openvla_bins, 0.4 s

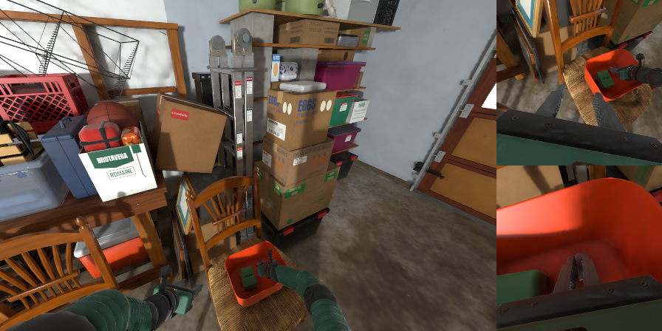R 73 574 1069, -24 33 91, 93 -19 31, 13. L -204 429 654, 14 31 94, 98 11 -18, 54. Base. Head -10 30. Camera 1526, 0 -86 -50

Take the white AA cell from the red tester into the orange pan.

128 128 128 128 128 128 85 128 128 128 128 128 128 124 128 128 128 128 128
